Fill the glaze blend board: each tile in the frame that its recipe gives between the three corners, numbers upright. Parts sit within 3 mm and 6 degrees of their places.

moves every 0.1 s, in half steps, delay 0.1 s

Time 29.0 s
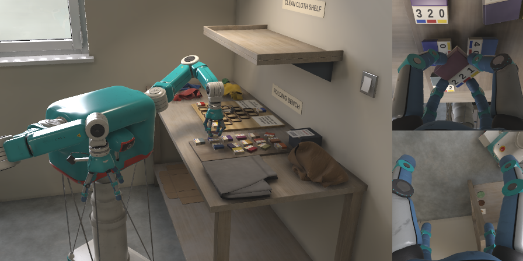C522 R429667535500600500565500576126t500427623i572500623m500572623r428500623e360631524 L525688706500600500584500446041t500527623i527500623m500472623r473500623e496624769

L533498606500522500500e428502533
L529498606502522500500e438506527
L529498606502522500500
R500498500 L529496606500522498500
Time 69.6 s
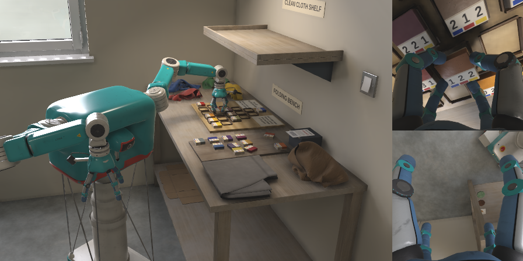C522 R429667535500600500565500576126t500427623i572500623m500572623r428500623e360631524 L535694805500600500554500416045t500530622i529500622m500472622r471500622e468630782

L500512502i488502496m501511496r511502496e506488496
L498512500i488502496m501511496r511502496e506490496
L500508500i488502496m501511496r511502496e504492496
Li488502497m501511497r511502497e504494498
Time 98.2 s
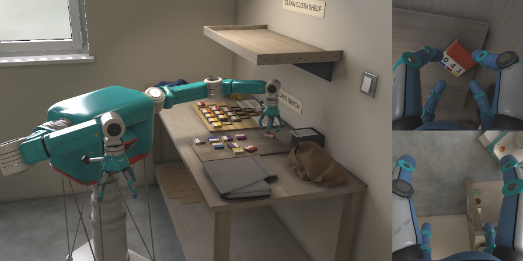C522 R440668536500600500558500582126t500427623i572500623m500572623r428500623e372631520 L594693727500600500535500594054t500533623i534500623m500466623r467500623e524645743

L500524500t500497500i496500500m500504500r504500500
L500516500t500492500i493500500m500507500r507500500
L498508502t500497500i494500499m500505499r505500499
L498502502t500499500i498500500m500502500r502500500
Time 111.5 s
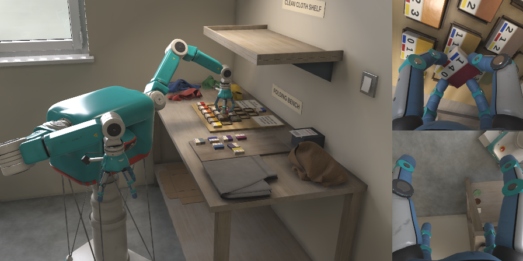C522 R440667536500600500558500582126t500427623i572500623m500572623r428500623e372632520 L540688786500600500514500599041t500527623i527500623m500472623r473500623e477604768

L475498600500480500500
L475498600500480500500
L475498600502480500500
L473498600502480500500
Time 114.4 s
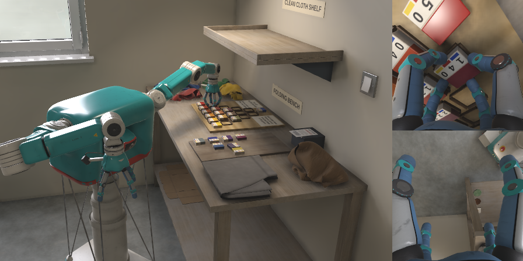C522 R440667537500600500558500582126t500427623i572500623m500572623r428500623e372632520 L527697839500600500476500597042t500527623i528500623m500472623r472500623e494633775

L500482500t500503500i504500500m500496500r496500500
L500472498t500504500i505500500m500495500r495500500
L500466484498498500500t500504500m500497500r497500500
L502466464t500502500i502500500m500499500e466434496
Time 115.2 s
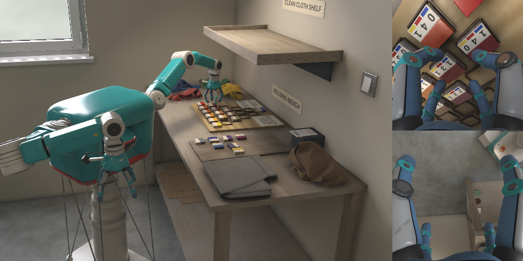C522 R440667537500600500558500582126t500427623i572500623m500572623r428500623e372631520 L528689827500600500476500597053t500533623i533500623m500467623r467500623e484615773

L517498392498502500500
L515500392
L515498394
L515498394
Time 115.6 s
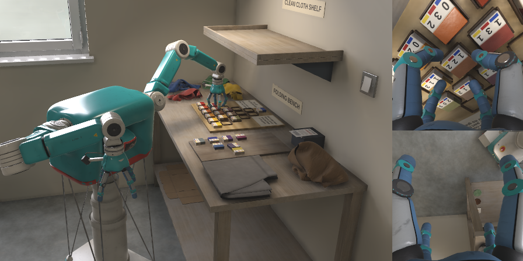C522 R440668536500600500558500582126t500427623i572500623m500572623r428500623e372632520 L533688800500600501477499597053t500533623i533500623m500467623r467500623e478601765

L515498394498502500500
L515498396
L513498396
L515498396
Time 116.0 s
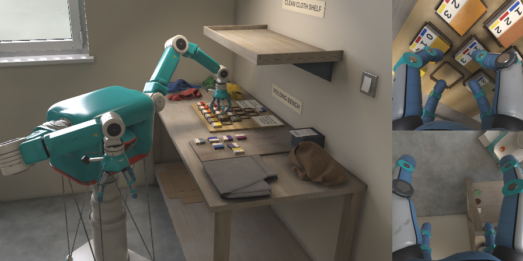C522 R440667536500600500558500582126t500427623i572500623m500572623r428500623e372631520 L536688780500600500478500598053t500533623i533500623m500467623r467500623e478596760

L515498396e506494486
L513498396498502500500e504506506
L513498394e508518518
L515496396e516528524
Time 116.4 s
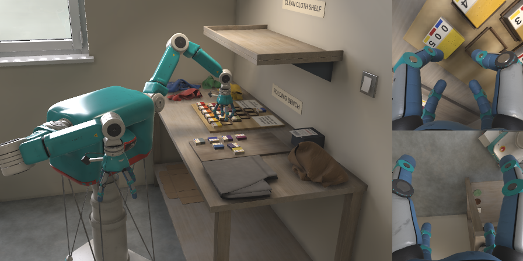C522 R440667536500600500558500582126t500427623i572500623m500572623r428500623e372632520 L540688753500600500479500598053t500533623i533500623m500467623r467500623e480596758

L515496396500500500500e528532520
L515496396e540530506
L515498396e548526493
L515498396498502500500e552524483
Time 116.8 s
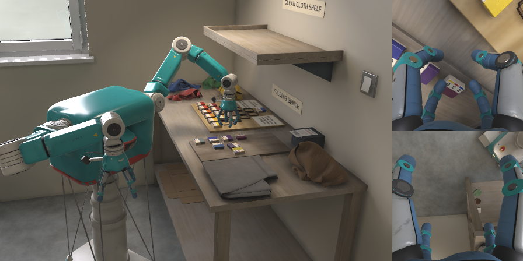C522 R440667537500600500558500582126t500427623i572500623m500572623r428500623e372632520 L543688733500600501480499598053t500533623i533500623m500467623r467500623e485600760

L515496402e552524477
L515496406e548516465
L513494404e545502442
L515494398e539486418
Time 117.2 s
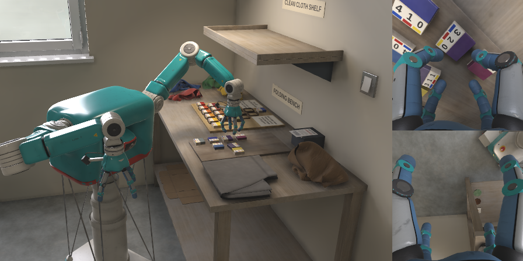C522 R440667537500600500558500582126t500427623i572500623m500572623r428500623e372632520 L547688709500600500480499598053t500533623i533500623m500467623r467500623e499605750

L513498398e535486410
L511500404498502500500e535502426
L511502422e533514448
L509506442e526518462
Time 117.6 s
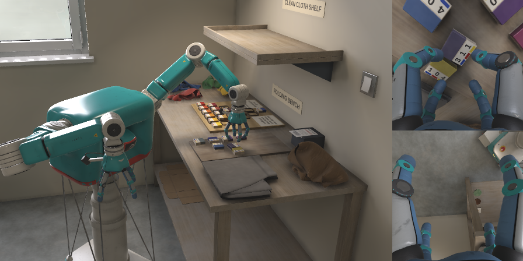C522 R440667536500600500558500582126t500427623i572500623m500572623r428500623e372631520 L550689687500600500481500598053t500533623i533500623m500467623r467500623e506604734

L504510462e518516476
L500512480e512514488
L500508492e506508494
Le502502498
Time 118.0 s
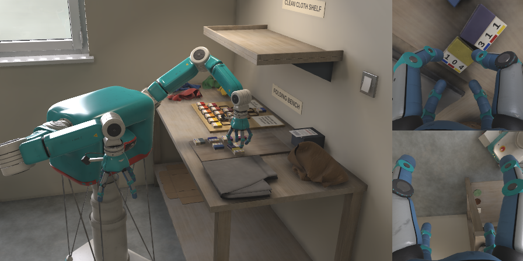C522 R440668536500600500558500582126t500427623i572500623m500572623r428500623e372632520 L552691680500600500481500598053t500533623i533500623m500467623r467500623e509607730

L498496500500502500500
hold
hold
L500504502
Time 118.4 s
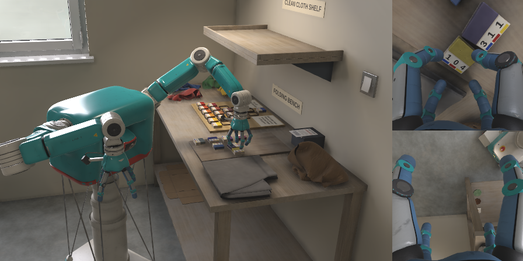C522 R440667536500600500558500582126t500427623i572500623m500572623r428500623e372632520 L551692679500600500482500598053t500533623i533500623m500467623r467500623e509607730

L498512502
L498518502
L498518502
L498514502
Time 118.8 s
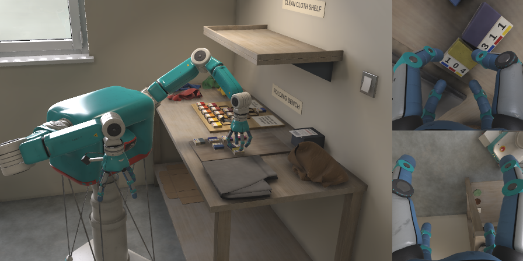C522 R440668536500600500558500582126t500427623i572500623m500572623r428500623e372632520 L551695680500600500482500598053t500533623i533500623m500467623r467500623e510608729

L500512500
L500508498
L500504496
L500504496
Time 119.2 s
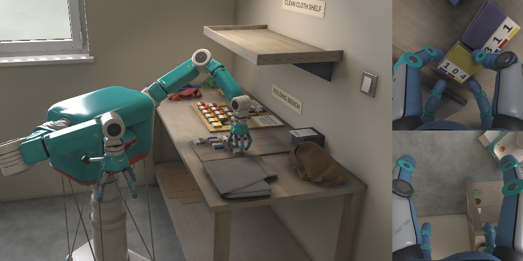C522 R440668536500600500558500582126t500427623i572500623m500572623r428500623e372632520 L552698679500600500482500598053t500533623i533500623m500467623r467500623e511608728

L500504496i498500500m500502500r501500500
L500506498i494500500m500505500r505500500
L500504502m500505500
L498498504i494500500m500505500
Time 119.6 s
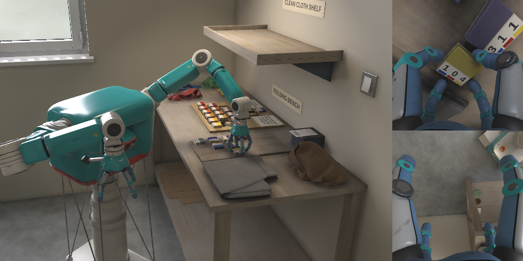C522 R440668536500600500558500582126t500427623i572500623m500572623r428500623e372632520 L552699679500600500482500598051t500533623i531500623m500469623r469500623e511609727

Li494500500m500505500r505500500
L498498502t500499500i498500500m500501500r501500500
Lt500495499i493500497m500506498r506500498
Lt500491498i488500495m500510496r512500496
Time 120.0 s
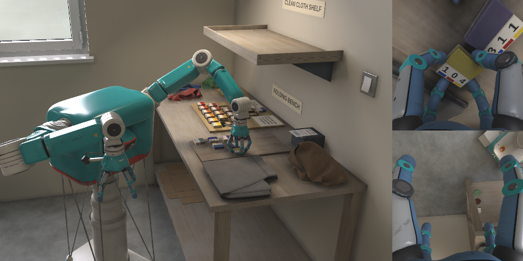C522 R440668536500600500558500582126t500427623i572500623m500572623r428500623e372632520 L552699679500600500482500598045t500532623i528500624m500474623r471500623e511609727

L498486502t500489496i484500493m500514494r516500494
L498468502i485500494
L498456508500504498500t500491497
L498452516500508498500m500511496e490494532
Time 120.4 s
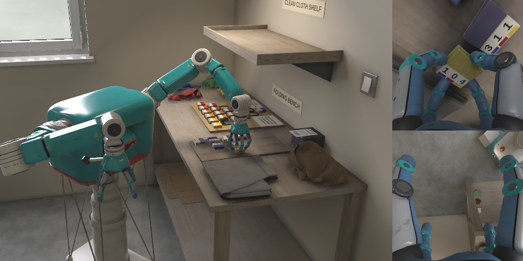C522 R440668536500600500558500582126t500427623i572500623m500572623r428500623e372632520 L551694680500600500483500599041t500530622i526500623m500476622r472500623e510607729

L496462536500516500500
L493476558500528500500
L491486580500538500500
L491492598500546500500
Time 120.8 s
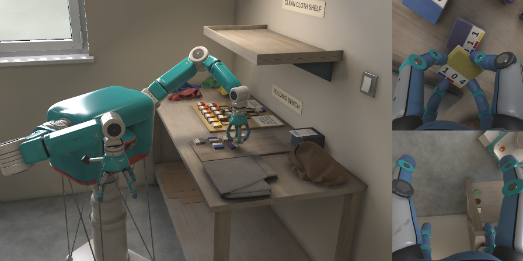C522 R440668536500600500558500582126t500427623i572500623m500572623r428500623e372631520 L551689689500600500499500600042t500530622i526500623m500476622r472500623e507608739

L489496608500552500500
L489498610502554500500
L489500608502552500500
L489500608502552500500e463628594
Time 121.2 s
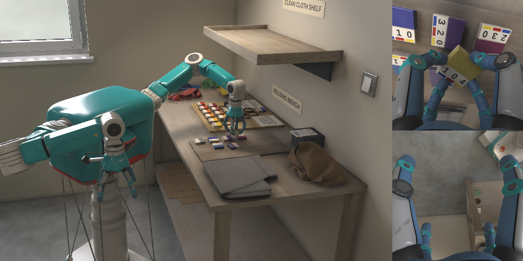C522 R440667536500600500558500582126t500427623i572500623m500572623r428500623e372632520 L548688712500600500537500593042t500530622i526500623m500476622r472500623e501620763

L489498608502554498500e457620572
L489496610502552498500
L489496610502552500500
L489498612502552500500e446530533
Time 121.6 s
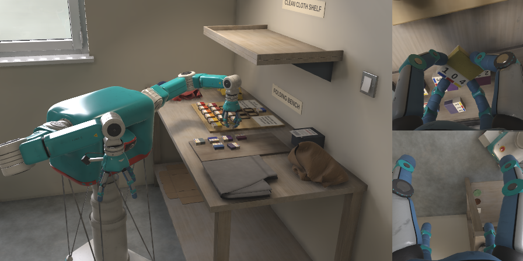C522 R440668536500600500558500582126t500427623i572500623m500572623r428500623e372632520 L546689736501600499571500571042t500530622i526500623m500476622r472500623e492647780

L489496612502552500500e440502533
L487494608502552500500e444492527
L491500596502548500500e456492520
L493504580502540500500
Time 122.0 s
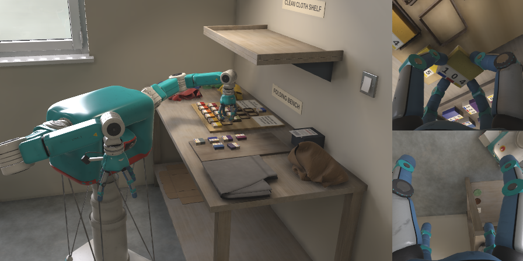C522 R440668537500600500558500582126t500427623i572500623m500572623r428500623e372631520 L543689760500600499592500538042t500530622i526500623m500476622r472500623e479650787

L495506556502528498500
L496514538500518500500
L498518520500510500500
L500516506
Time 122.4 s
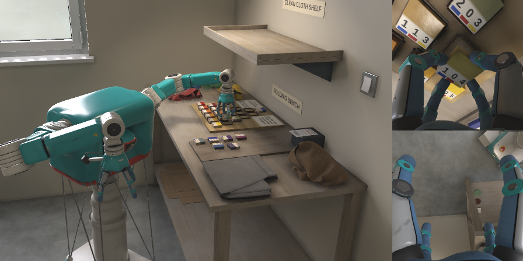C522 R440667537500600500558500582126t500427623i572500623m500572623r428500623e372632520 L542691771500600500598500520042t500530622i526500623m500476622r472500623e474652789

L500508502502502500500
L498502500
L498498500500500500500
hold
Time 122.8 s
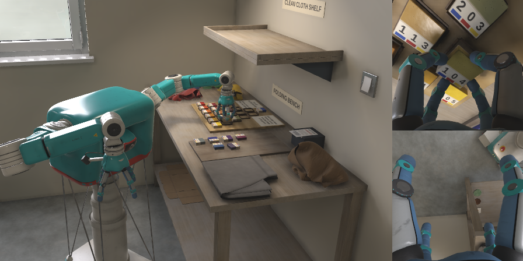C522 R440667537500600500558500582126t500427623i572500623m500572623r428500623e372632520 L542694771500600500598500519042t500530622i526500623m500476622r472500623e473653789

hold
L500502500
L502506498
L502510498
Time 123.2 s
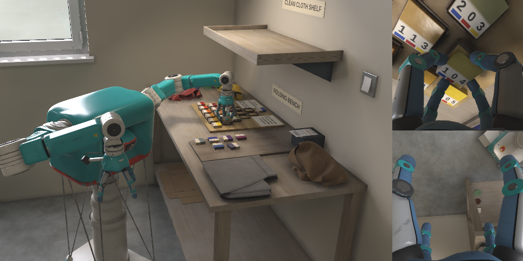C522 R440667536500600500558500582126t500427623i572500623m500572623r428500623e372632520 L542694771500600500598500519042t500530622i526500623m500476622r472500623e473653789

L502512500
L500510500
L498506500
L498502500
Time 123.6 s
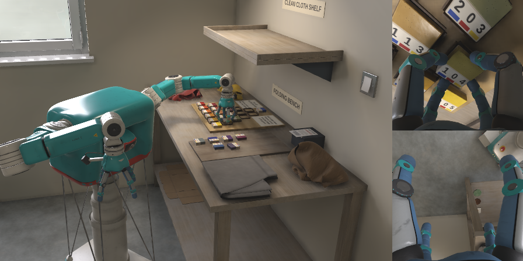C522 R440667537500600500558500582126t500427623i572500623m500572623r428500623e372632520 L543697771500600500598500519042t500530622i526500623m500476622r472500623e473654789

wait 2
L500498500i487500496m500510497r514500495
L500500500t500496499i494500498m500505499r507500498
Lt500501500i501500500m500499500r499500500
L498494502t500502500i502500500m500498500r498500500
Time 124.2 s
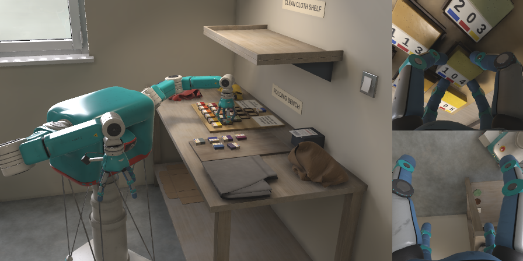C522 R440667537500600500558500582126t500427623i572500623m500572623r428500623e372632520 L543698771500600500598500519042t500530623i527500623m500475622r472500623e473654789

L498480502t500503500i503500500m500497500r497500500
L498464500
L498456492500510500500i504500500m500495500r497500500
L496454482500522500500t500499500i504500500m500495500
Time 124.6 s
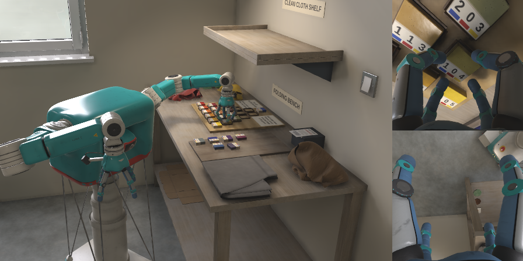C522 R440667537500600500558500582126t500427623i572500623m500572623r428500623e372632520 L543694771500600500598500519048t500533623i529500623m500473623r469500623e474653789

L494462470500536500500t500499500m500495500r498500500
L492472462500550500500t500500501
L492484456500558500500t500501500
L491494452500562500500
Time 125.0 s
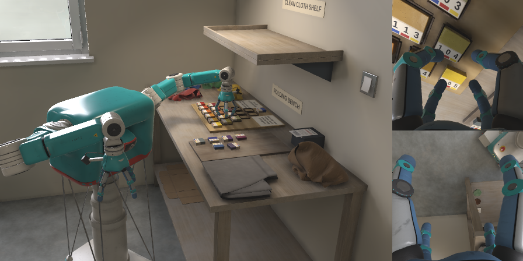C522 R440667536500600500558500582126t500427623i572500623m500572623r428500623e372632520 L542686764500600500599500487053t500533623i533500623m500467623r467500623e476651788

L491498450500562500500
L491496452500562500500
L492496456500558500500
L492498462500550500500e512488494
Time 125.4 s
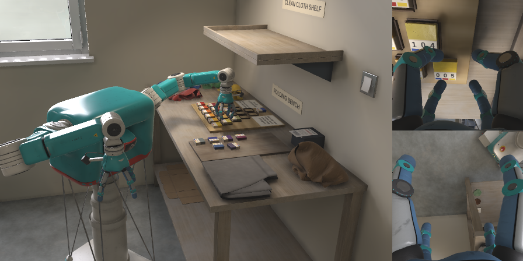C522 R440667536500600500558500582126t500427623i572500623m500572623r428500623e372632520 L540686754500600500585500447054t500534623i533500623m500467623r467500623e478650787

L494498472500536500500
L496498482500524500500
L498498492498512500500
hold
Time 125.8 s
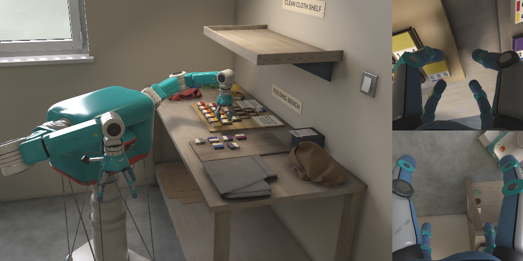C522 R440667536500600500558500582126t500427623i572500623m500572623r428500623e372632520 L539686747500600500566500425054t500534623i533500623m500467623r467500623e480648786

hold
hold
B500500495
B500500486
